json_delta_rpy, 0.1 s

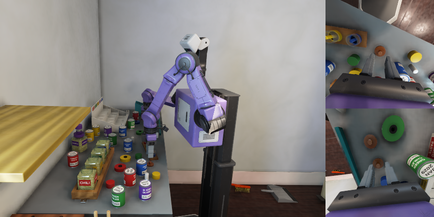R 242 -485 64, 0 1 -100, 99 -15 0, 31. L 325 59 67, 0 0 -100, 0 100 0, 32. Base. Camera 548 1180 627, -24 -94 -26, -97 24 4

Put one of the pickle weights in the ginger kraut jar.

{"right": {"rotation": {"roll": 0.2, "pitch": 0.0, "yaw": -0.2}}}
